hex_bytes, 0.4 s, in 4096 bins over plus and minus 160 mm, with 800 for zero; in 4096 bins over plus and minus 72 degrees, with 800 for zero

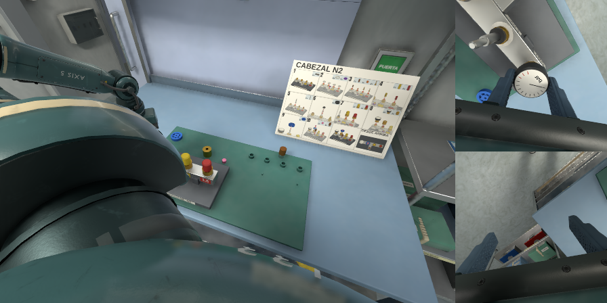R 386 227 -14, 0 100 0, -68 0 73, 110. L -264 437 453, -1 100 1, -95 0 -32, 49. Base. Head 47 46. Camera 558, 0 72 70, 100 0 0

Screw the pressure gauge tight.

8008008008008008000007FF8008007FE8067F877B800800800800800
